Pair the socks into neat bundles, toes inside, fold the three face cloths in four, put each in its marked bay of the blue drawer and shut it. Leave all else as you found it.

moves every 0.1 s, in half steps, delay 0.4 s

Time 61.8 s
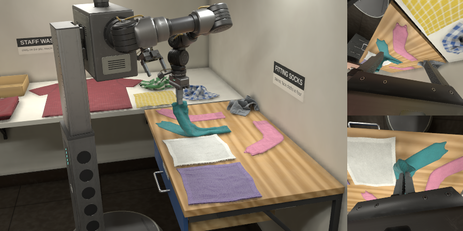C522 R501664696500600499453500588004e542564665 L475655793539582458573500569110e390584841

R481528538500496500500e482526536
R484530535500496500500
R483536533500496500500
R483534533
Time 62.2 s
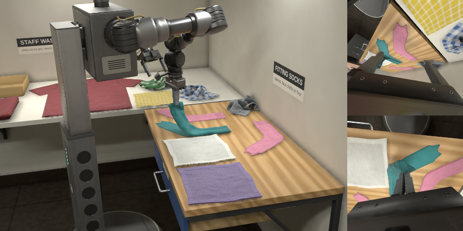C522 R497668704500600500450500587004e538568674 L475655793539582458573500569110e390584841

R483538531502498501500
R486538529502498501500
R487540525500496500500
R487542523
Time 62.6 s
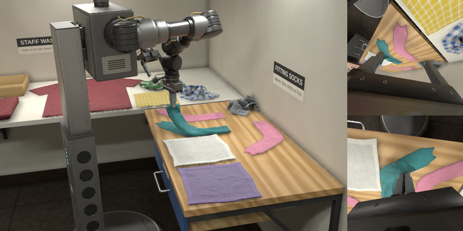C522 R494675712500600499448501585004e534574681 L475655793539582458573500569110e390584841

R485544523501498498500
R488544522502498499500
R489542518
R495534511500498500500
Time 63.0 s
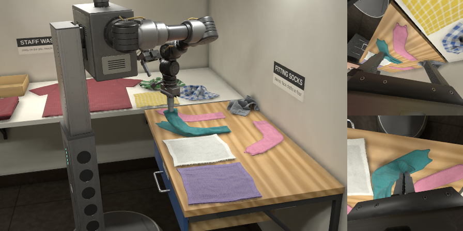C522 R491684718499600499446500584004e530581686 L475655793539582458573500569110e390584841

R496522507
hold
R498502501
hold
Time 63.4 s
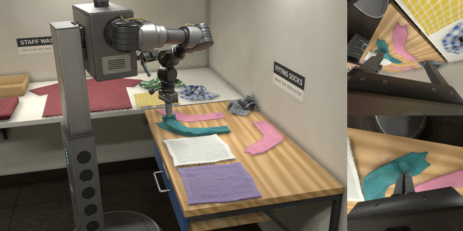C522 R489692722500600500445500584004e526588689 L475655793539582458573500569110e390584841

hold
hold
hold
R500504500
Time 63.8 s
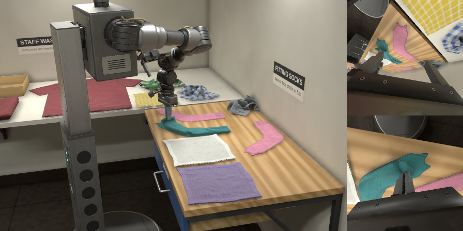C522 R488694722500600500445500583004e525589689 L475655793539582458573500569110e390584841

R500508500
R498518501
R496524505
R495528505
R494528507
R495522505
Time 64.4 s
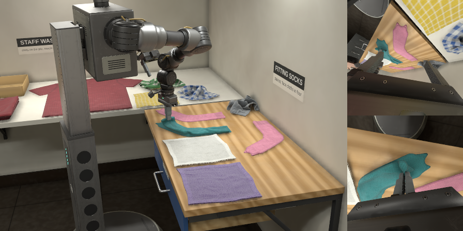C522 R488695722500600500445500583004e525590690 L475655793539582458573500569110e390584841

R497514503
R500506500
hold
hold
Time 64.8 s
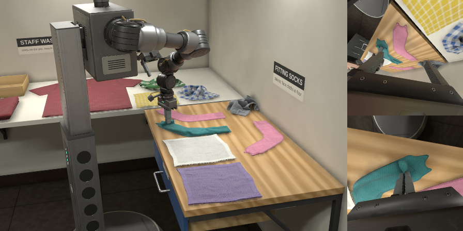C522 R487701724500600500445500583004e523595691 L475655793539582458573500569110e390584841

R499500502500500500513
R497500503500500500529
R497500503
R495500503500500500530
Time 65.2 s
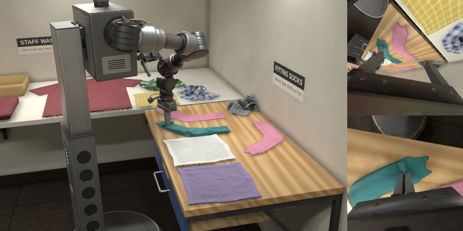C522 R487702724500600500445500583004e522595691 L475655793539582458573500569110e390584841

R497498503
R498496501
hold
hold
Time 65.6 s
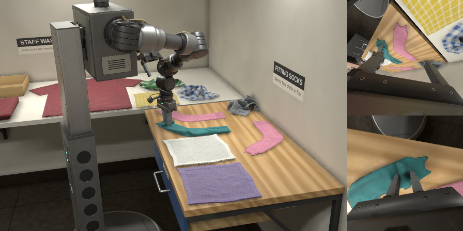C522 R486702724500600500445500583039e522595691 L475655793539582458573500569110e390584841

R500500500
hold
hold
R500486500500502500500
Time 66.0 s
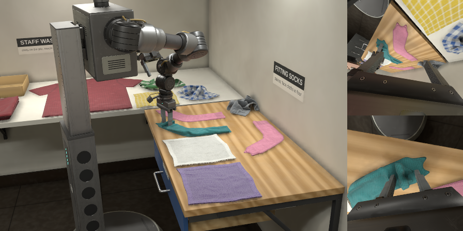C522 R486701725500600500445500583050e522595691 L475655793539582458573500569110e390584841

R501470498500504500500
R508442494500508500500
R513422489500514500500
R520426487500522500500
R523444484500528500500
R529460479500532500500
R534468474500534500500
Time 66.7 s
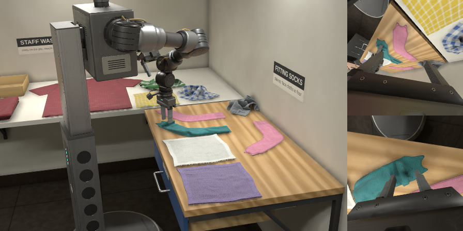C522 R487693724500600500448500586050e525587690 L475655793539582458573500569110e390584841

R541472470500536500500
R547474465500536500500
R552476462500536500500
R556478461500536500500
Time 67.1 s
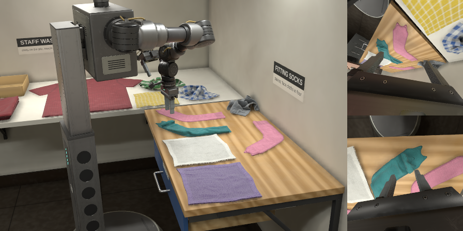C522 R492682721500600500467500594050e531581684 L475655793539582458573500569110e390584841

R559480460499534502500
R559480458500534500500
R562482457500534500500
R564486457500536500500
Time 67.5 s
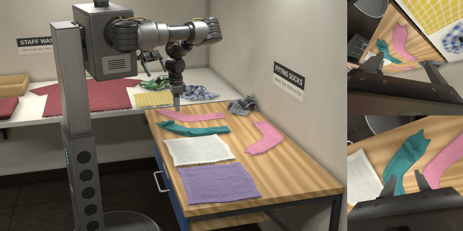C522 R502677714500600500492500600050e538577673 L475655793539582458573500569110e390584841

R564490457498536499500
R561492459498534499500
R560494463500534500500
R557496466500536500500
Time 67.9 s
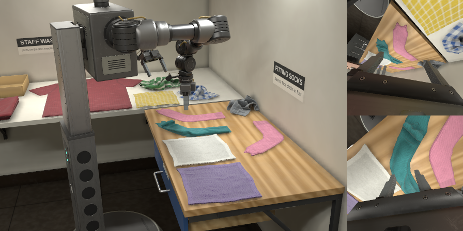C522 R514673705500600500516500599050e544574659 L475655793539582458573500569110e390584841

R552498469500536500500
R550500470500534500500
R549500472500534500500
R549500472500534500500
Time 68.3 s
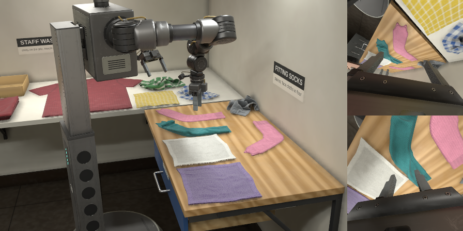C522 R527671697500600500540500592050e548572647 L475655793539582458573500569110e390584841

R549500474500536500500
R551500473499536498500
R549500474498536499500
R551500474500534500500e501494473
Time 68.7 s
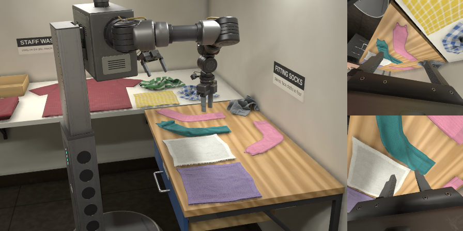C522 R537671691499600500561500579050e549572639 L475655793539582458573500569110e390584841

R551500474500534500500
R552498477501534498500
R550500476500536500500
R552500477500536500500
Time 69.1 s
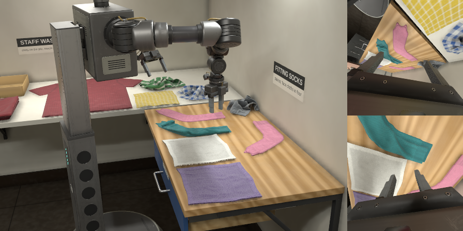C522 R547671686499600499579501561050e550572633 L475655793539582458573500569110e390584841

R550500476500534500500
R549500478501534498500
R538500481501526498500
R524500490500516500500
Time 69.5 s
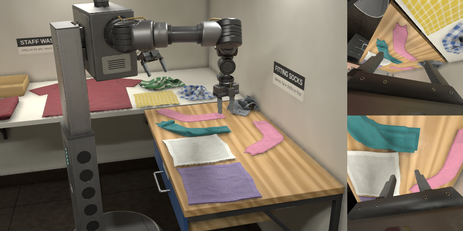C522 R557671681499600500592501540050e550573628 L475655793539582458573500569110e390584841

R512498495
hold
hold
hold
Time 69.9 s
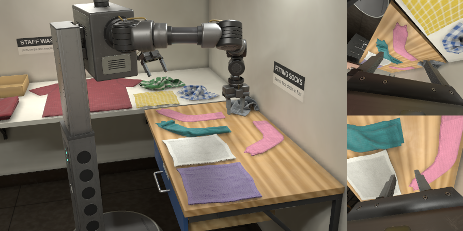C522 R566671677500600500598500520050e550573626 L475655793539582458573500569110e390584841

R500500500 L500502492502504501500
L502506484506510500497
L505514468511520499500
L506518456513528499495
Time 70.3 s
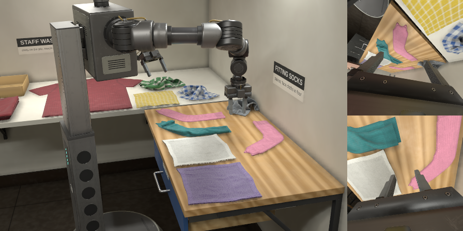C522 R567671677499600500598500519050e550573626 L475655793539582458573500569110e390584841

L506520448515532500500
L508522448515532498500
L507522446515532498500
L506522448515532498496
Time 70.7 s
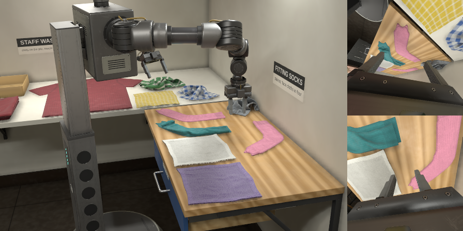C522 R567671677500600500598500519050e550573626 L476657788535584458581496559105e397587841

L506522448515534500500
L507522450515534500500
L508522448515532498500
L508522448515532498496
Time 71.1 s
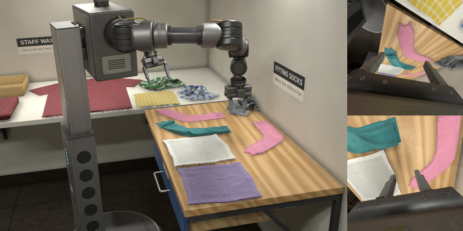C522 R567671677500600500598500519050e550573626 L477662777526588461592490538101e410593840

L508520448515532500500e587516472
L508520448516534500500e593506470
R500500500 L507520450517534498500e592498467
L507522450515532498496e591490463
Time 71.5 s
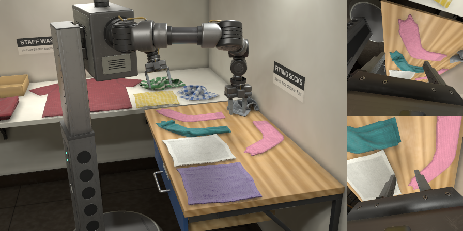C522 R567671677500600500598500519050e550573626 L479666767519592465598486515097e425599836

L507522450515532498500e593486457
L507520450515532498500e593484449
L509520451515532500500e593484442
L509520451515532500496e590482436
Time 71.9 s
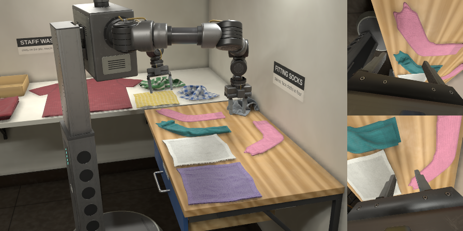C522 R567671677500600500598500519050e550573626 L480671756512595471598485490093e444599829

L507520450515532498500e588480429
L507520450515532498500e583482423
L507522450515532500500e577488417
L509520451515532500496e571486414
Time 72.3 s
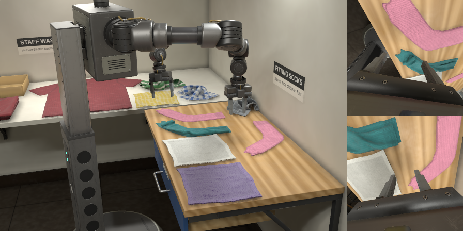C522 R567671677500600500598500519050e550574626 L482675746507598479593486467089e463596818

L509520451515534498500e569480407
L509518453515532498500e563478407
L508514465511524499500e542486429
L504508476506516500500
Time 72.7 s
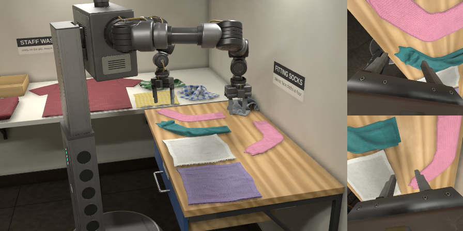C522 R567671677500600500598500519050e550573626 L484680736504599489583490445085e479592802

L503504490
hold
L498500501500500500500
hold
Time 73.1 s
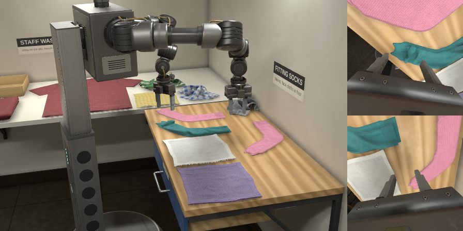C522 R567672677499600500598500519050e550574626 L485683728504600496572495431085e488589787

hold
hold
L501506498
L501514496500500500497
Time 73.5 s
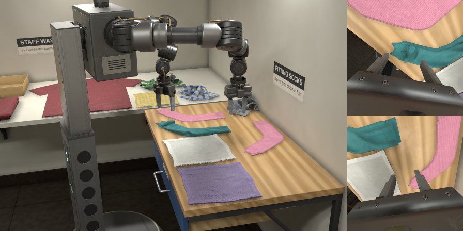C522 R567671677500600500598500519050e550573626 L485683728504600496571495430085e488590786

L500526492
L501536488500500500496
L499544487
L499546489
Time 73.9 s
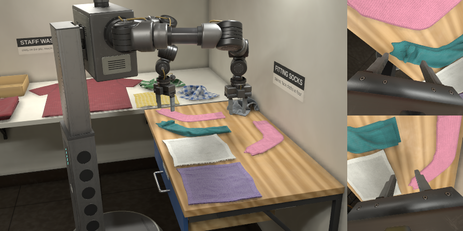C522 R567671677500600500598500519050e550573626 L485684728503600496571495430085e488591786

L500546492
L499544496
L499544498
L500542500
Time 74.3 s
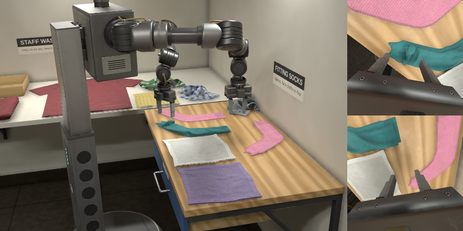C522 R567671677500600500598500519050e550573626 L485692725503600496571495430081e487598783

L500534500
L500522500
hold
hold
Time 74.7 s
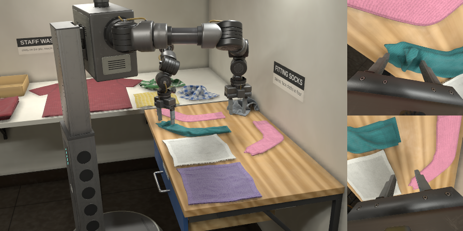C522 R567671677500600500598500519050e550573626 L486701725503600496571495430081e485605782

hold
L502510499499500498491
L505510495499500498483
L508510492
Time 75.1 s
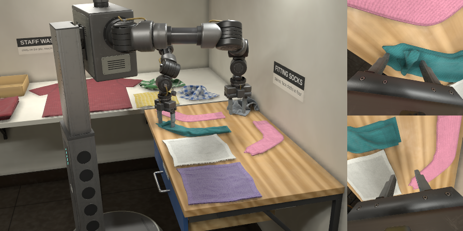C522 R567671677500600500598500519050e550573626 L486703725503600497571496430081e485606781

L508508492496498499488
L508508492
L506508493498500499491
L508508492
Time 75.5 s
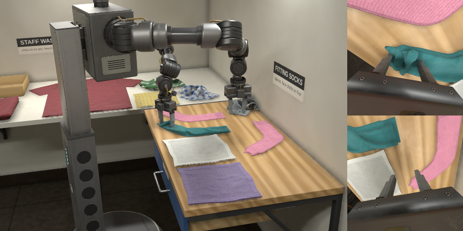C522 R567671677500600500598500519050e550574626 L486703724503600498571496429064e486606780

L508508492499500498492
L509508490
L507508491500500500492
L508508492
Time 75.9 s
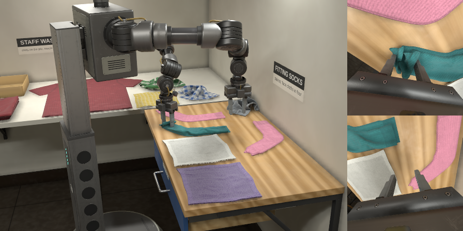C522 R567671677500600500598500519050e550574626 L488703723503600497571496430047e486606780

L508506494500500500492
L508506492
L506506493500500500491
L508506494
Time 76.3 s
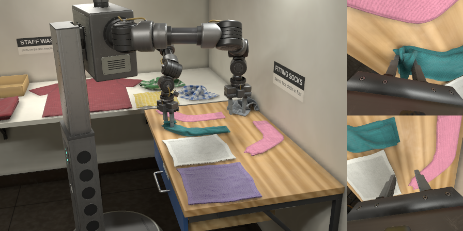C522 R567671677500600500598500519050e550573626 L489703721503600497571495430032e486606778

L505506495500500500493
L508506494
L506506493501500502495
L506506493501500502495
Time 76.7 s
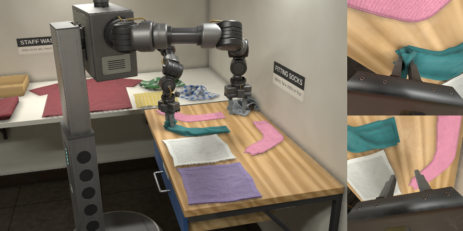C522 R567671677500600500598500519050e550573626 L491703720504600496571494430011e487606777

hold
hold
hold
hold
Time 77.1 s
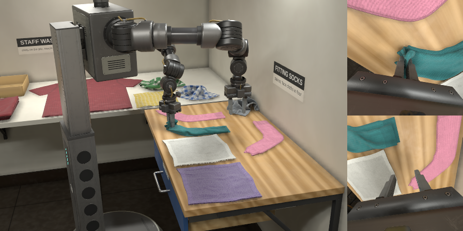C522 R567671677500600500598500519050e550573626 L492703719503600497571495429007e487606775

L500500500500498500500
L502492499502494501500e506488493
L507478498503490503500
L510464494505488505500
L513456491505488505500
L518458488503488505500
